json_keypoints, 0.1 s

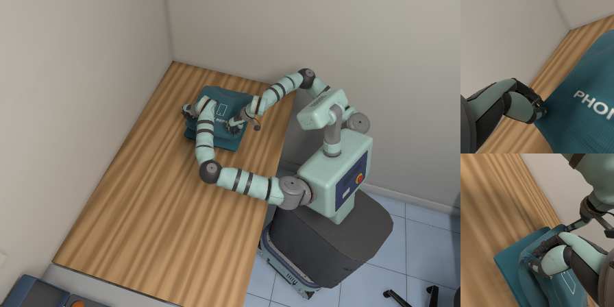R 526 122 907, -2 -9 -100, 74 66 -8, 1, tips 14 36 102, 18 49 105, 4 50 104. L 730 218 909, 9 -3 -100, -97 -21 -8, 0, tips 14 -34 103, 18 -47 105, 4 -46 105. Base. Camera -41 810 2061, 36 -42 -83, -71 -70 5
{"right": {"points": [528.7, 133.2, 1026.4, 518.6, 115.0, 907.8, 534.3, 128.9, 906.2], "thumb": [14.5, 35.8, 102.5], "index": [18.3, 49.3, 105.3], "middle": [3.6, 49.6, 104.1]}, "left": {"points": [719.2, 221.8, 1028.8, 720.6, 215.7, 908.5, 740.1, 219.8, 910.2], "thumb": [14.1, -34.4, 103.1], "index": [17.8, -47.3, 105.1], "middle": [3.6, -46.4, 104.6]}, "base": [0.0, 0.0, 0.000]}

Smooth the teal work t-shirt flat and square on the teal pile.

{"right": {"points": [523.8, 141.1, 1026.6, 514.1, 123.3, 907.9, 529.0, 136.6, 906.4], "thumb": [15.4, 49.8, 96.2], "index": [17.1, 36.3, 100.2], "middle": [3.8, 44.9, 102.1]}, "left": {"points": [714.5, 231.2, 1028.9, 715.8, 225.1, 908.6, 735.3, 229.2, 910.3], "thumb": [14.8, -49.6, 96.6], "index": [17.1, -35.6, 99.7], "middle": [3.4, -42.4, 102.1]}, "base": [0.0, 0.1, 0.000]}
